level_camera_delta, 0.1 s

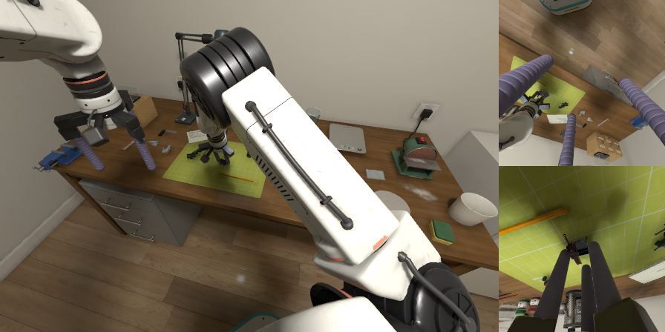R -109 599 634, 8 97 25, -97 13 -22, 35. L -275 314 342, 0 100 0, -86 0 -51, 116. Camera 634, 0 71 70, 100 0 0

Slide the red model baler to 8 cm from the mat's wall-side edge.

R506500514500499500498 L500500500500500500500
